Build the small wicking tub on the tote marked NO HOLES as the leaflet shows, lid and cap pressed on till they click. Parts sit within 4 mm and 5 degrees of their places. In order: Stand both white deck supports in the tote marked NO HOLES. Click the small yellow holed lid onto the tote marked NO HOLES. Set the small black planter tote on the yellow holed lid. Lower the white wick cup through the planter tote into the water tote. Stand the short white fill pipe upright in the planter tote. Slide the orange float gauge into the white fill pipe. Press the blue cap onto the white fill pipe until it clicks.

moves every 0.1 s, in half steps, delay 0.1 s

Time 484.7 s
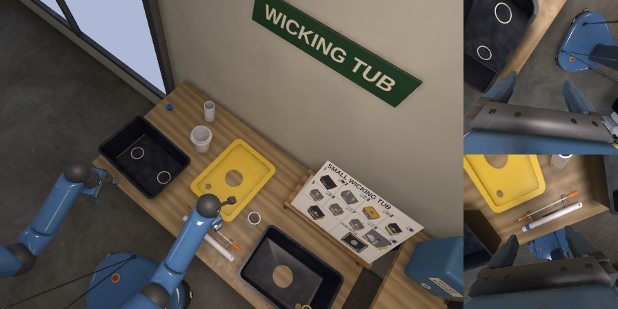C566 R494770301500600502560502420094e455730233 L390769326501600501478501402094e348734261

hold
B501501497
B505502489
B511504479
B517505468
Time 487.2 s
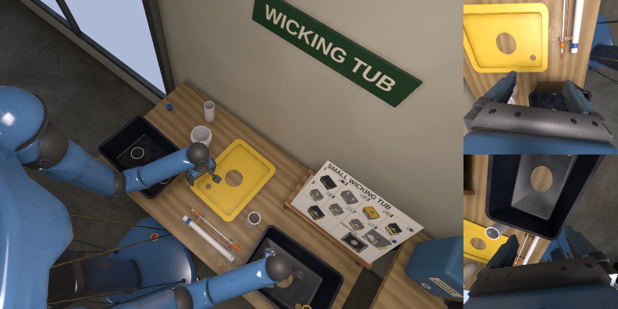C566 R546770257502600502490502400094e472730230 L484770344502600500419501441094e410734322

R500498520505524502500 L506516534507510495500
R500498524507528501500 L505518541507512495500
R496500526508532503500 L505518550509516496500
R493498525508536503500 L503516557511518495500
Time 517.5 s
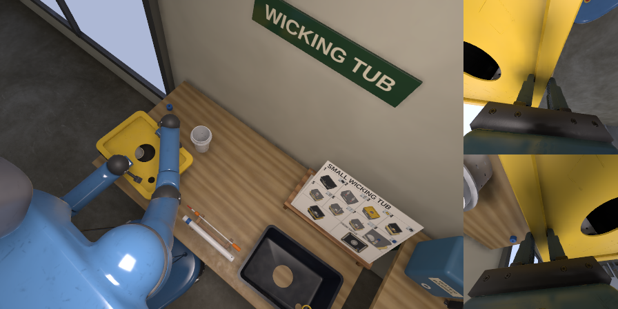C566 R434794405472592526434501425029e457730310 L392794357472593525434501425028e349746290

hold
hold
hold
R502512499 L501514502
R504526498 L501528502
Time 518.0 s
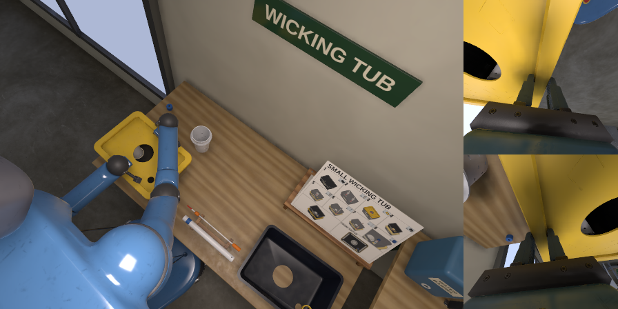C566 R433795405472592525434501425029e456729311 L392795357472593525434501424028e349746289

R504528498 L503532501
R502524499 L503528501
R501514497
R501504497 L500504500
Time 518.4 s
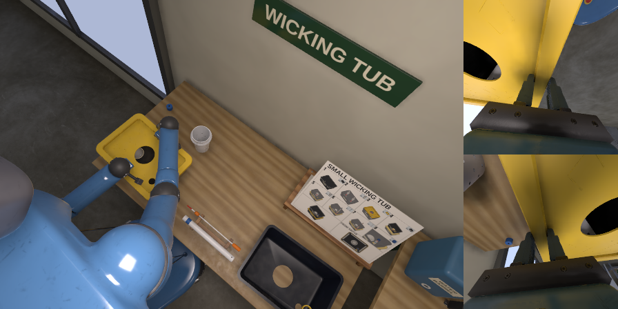C566 R434800405472593525434501425029e456728312 L392800357472593525434501425028e349746289

hold
hold
R501508497 L501510502
R502516499 L501518502
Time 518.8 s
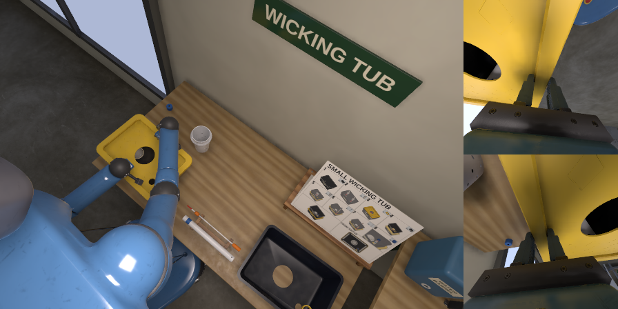C566 R433800405472592526434501425029e456728312 L392800357472593525434501425028e349746289

R501524497 L501526502
R501532497 L501534502
R501532497
R501530497
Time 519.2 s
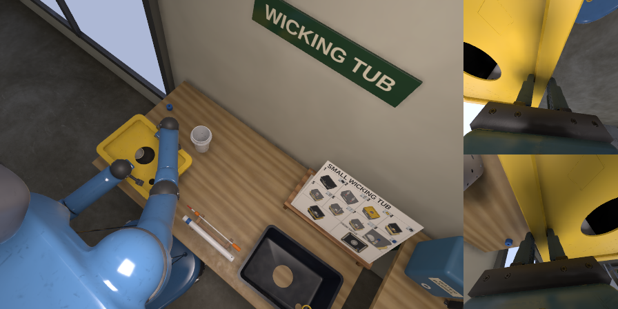C566 R434801405472592526434501425029e456727314 L392801357471592527434501425029e349746290

R501520497 L501520502
R501510497 L498510501
R501502497 L498502501
R501496497 L501496502
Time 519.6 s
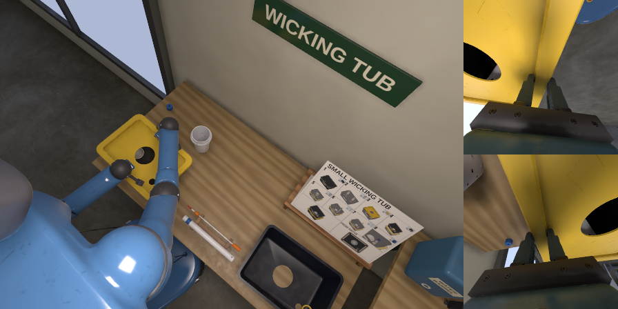C566 R434801405472592526434501425029e456729311 L392801357471592526434501425029e349746289

R501498497 L501498502
R501500497498500501521 L500500500497500499521
L502502499
hold
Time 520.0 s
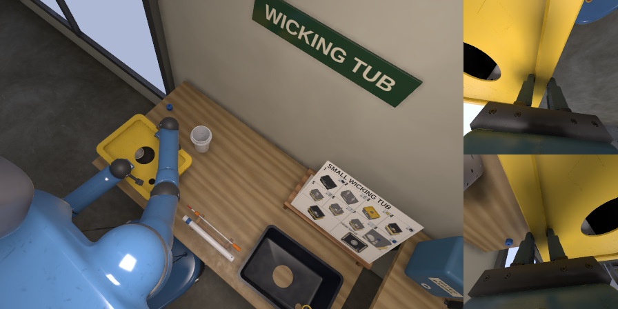C566 R433801404472592526434501425037e456729312 L392801357472592526434501425044e349746290

hold
hold
hold
hold
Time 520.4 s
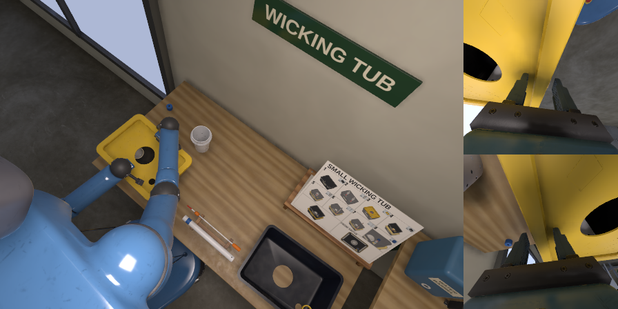C566 R434801404471592525434500425050e456728312 L393801357472593525434500425050e349746290

hold
R500488500 L498488501
R500474500 L498474501
R500464500 L499464498
R502460499 L501460497
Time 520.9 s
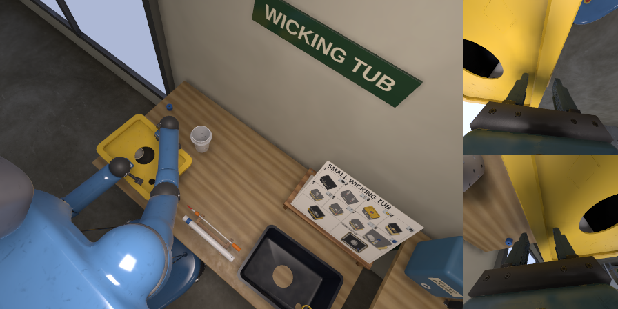C566 R434797404472592525434500425050e456729311 L392797357472593525434500425050e349746290

R500466500 L500468500
R500476500 L500476500
R500488500 L500488500
hold
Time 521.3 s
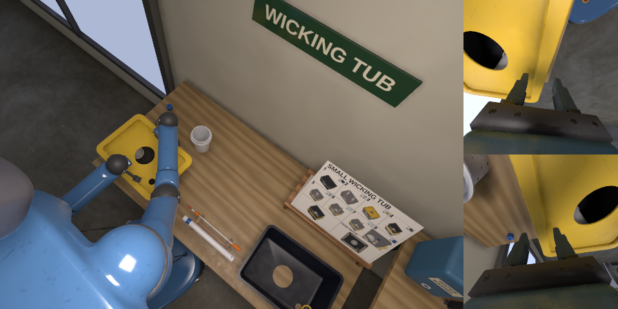C566 R434790404472592525434500425050e456730310 L392790357472593525434500425050e350746290

L500500500
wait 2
B498497498
B494491496
B490484493
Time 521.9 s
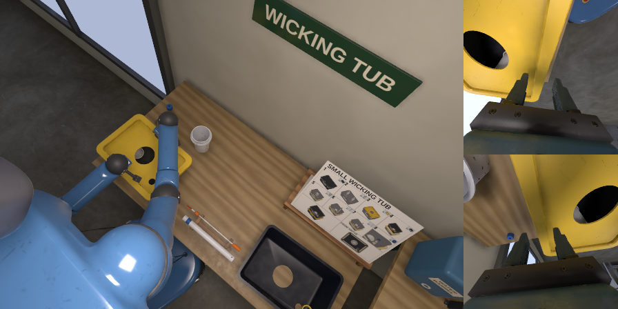C566 R435791403472593525434500425050e458730308 L394791356472593525434500425050e351746289

B486477490
B483472487
B479467485
B477463483
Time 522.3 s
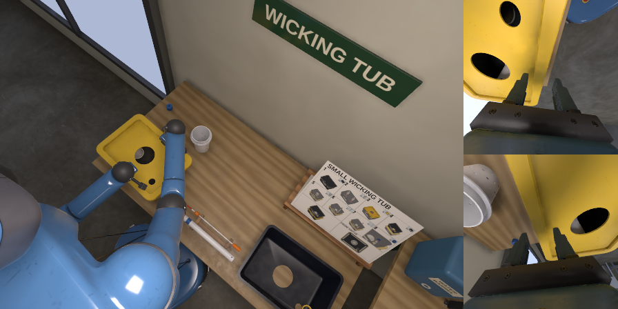C566 R448790389473593526431500428050e467730294 L405791344473593526431500428050e359746279

B475460482
B473458481
B472457480
B472456479
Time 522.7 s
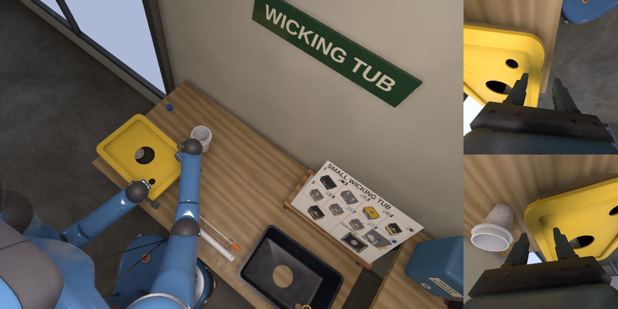C566 R467790368474592528427500432050e480730271 L421791325474593528427500432050e372746262

B472456479
B473457480
B474460481
B476463482
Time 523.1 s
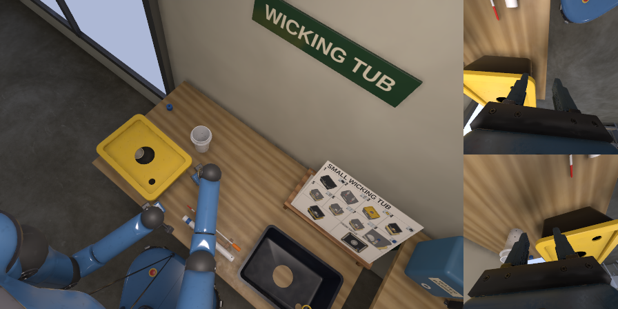C566 R484790347476592530423500436050e493730247 L436790307476593529423500436050e384746245

B479467484
B482471487
B485476490
B489482492
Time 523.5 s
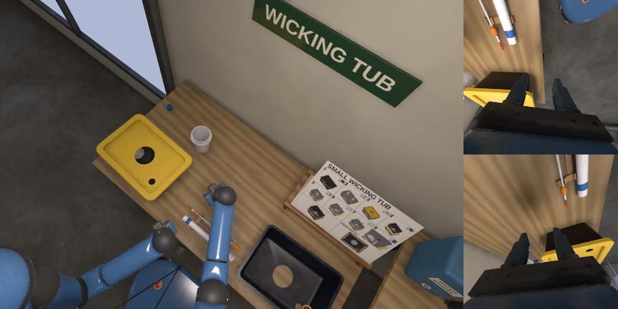C566 R496790328477592531420500440050e500730230 L446790291477592530420500440050e391746233

B493489494
B497495497
hold
hold
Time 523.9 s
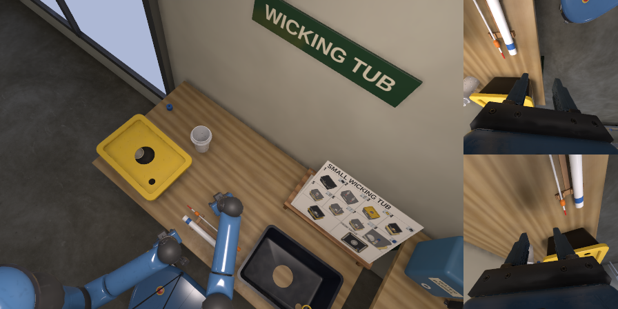C566 R500790323478592531419500441050e502730226 L450790286478592531419500441050e393746230

hold
hold
hold
hold
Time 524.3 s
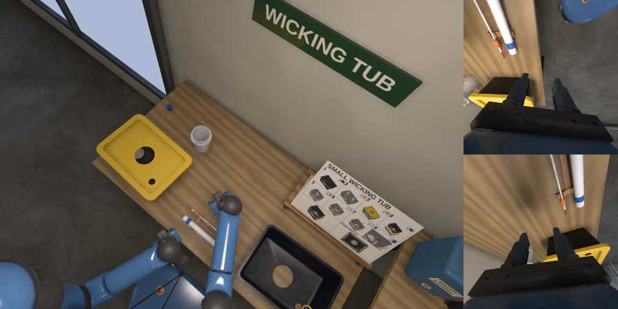C566 R500790323478592531419500441050e502730226 L449791286478593530419500441050e393746230

hold
hold
R518500486500506500496 L511500500500504500496
R538498466500512500500 L525500498499510498500
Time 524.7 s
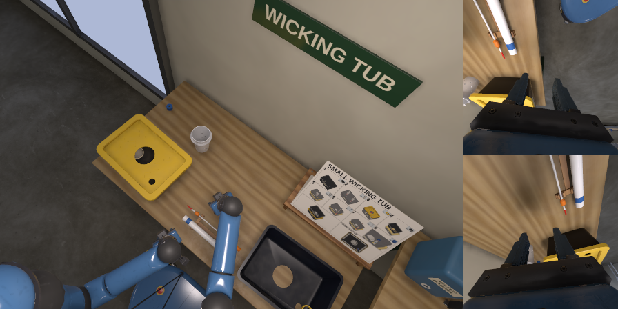C566 R500790323478592531419500441050e502731225 L450791286478593531419500441050e393746230

R553500451497516499500 L537500495501514497500
R563498444497518499500 L543500494501518497500
R571498438500522500500 L550502494499522498500
R574500435500524500500 L557502495498522496500
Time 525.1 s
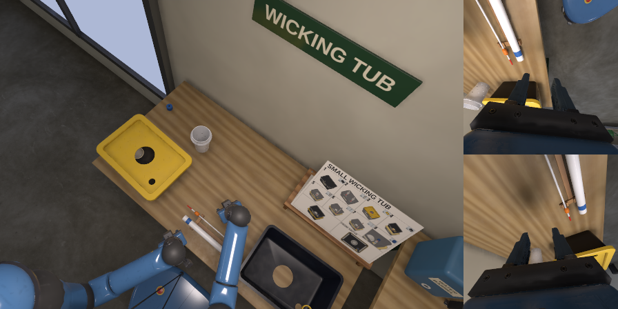C566 R515790310483593533411500455046e505737213 L460791285484593533412501453046e397747233

R575500432498526501500 L563502494500524496500
R577500431498526501500 L565502493501526497500
R576500429500524500500 L565502493501526497500
R576500429500524500500 L567500493500524496500
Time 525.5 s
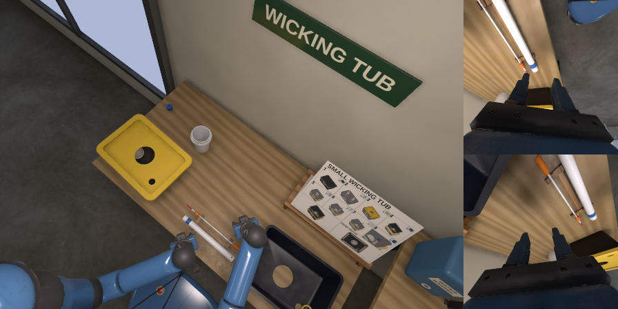C566 R532790295489593536404499473046e506742200 L474791284493593536404504471046e403748237

R576500429501526502500 L568502490500524496500
R576502429501526502500 L568502490501526497500
R574502430499524503500 L568502492501526497500
R574502430499524503500 L568500490499526498500
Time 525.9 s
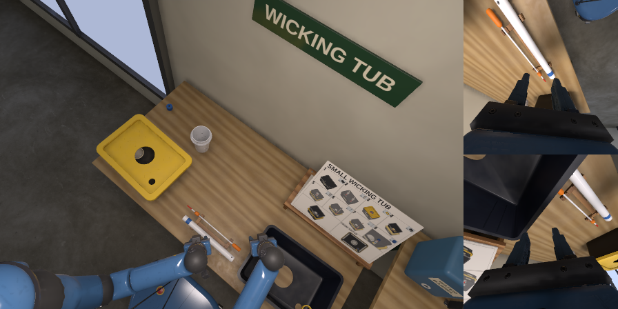C566 R547790281494592538401498490046e507745191 L487792282501593537401506488046e412748239

R574502430500524500500 L568500490498526496500
R576502429500524500500 L567500488500526496500
R575502428498524501500 L565498489500524496500
R573504428498524501500 L565498489500524496500
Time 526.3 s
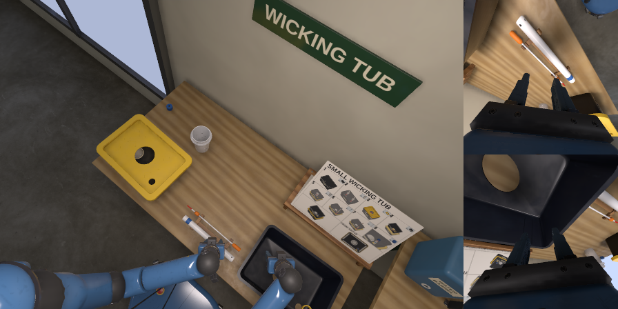C566 R564790265500592538400496508046e508746186 L502792280510593536401508507046e420747241

R573504428498524501500 L562498488501526497500
R575504428496524502500 L560498487501526497500
R575504428498522501500 L558498488502524495500
R573504428501522502500 L556498488502524495500
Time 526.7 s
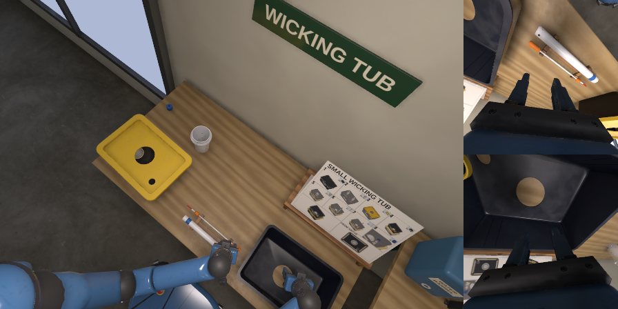C566 R580791249505593537404495526046e511746183 L516792277519592534404510526046e428746242

R573502428503524503500 L554500489501526497500
R575502428503524503500 L552500488501526497500
R574502430505524502500 L550500489502524495500
R571502434505524502500 L545500489502522495500
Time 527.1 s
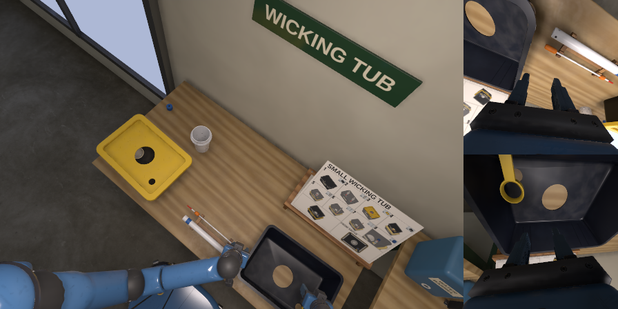C566 R597792233510592538410492543046e518744181 L528792274527591531411512544046e434744243

R562502442505520502500 L535498491501518497500
R553502451505518502500 L525500493502514499500
R541502460505514502500 L522500495501510497500
R530500469504510500500 L515500495501508497500
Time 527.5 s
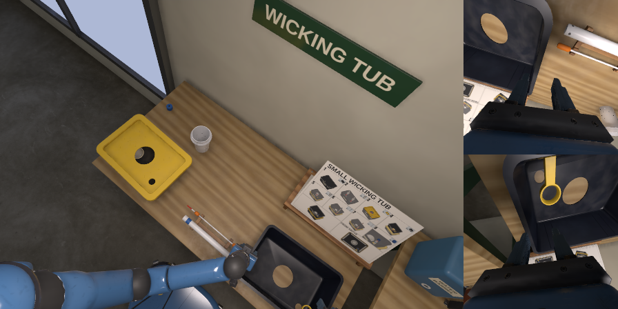C566 R610793220514590541418488555046e525742179 L536792273533590528418512556046e438743243

R517498484502506499500 L508500499
L502500499500502500500
hold
hold
